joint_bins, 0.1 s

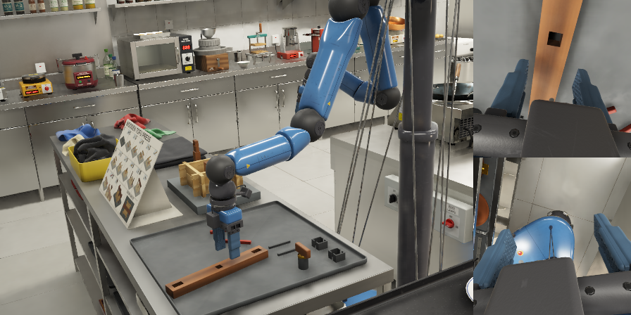R joints 20 -21 140 0 -104 -1, 324 -302 200, 24 -8 -97, -32 -95 0, 94. L joints 57 24 65 0 -89 -3, 347 635 65, 0 0 -100, 82 -58 0, 54. Torso joints 834. Base. Camera -110 1787 719, 32 -90 -31, -95 -31 -7

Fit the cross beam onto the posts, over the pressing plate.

128 128 128 128 128 128 255 128 128 128 128 128 128 147 128 128 128 128
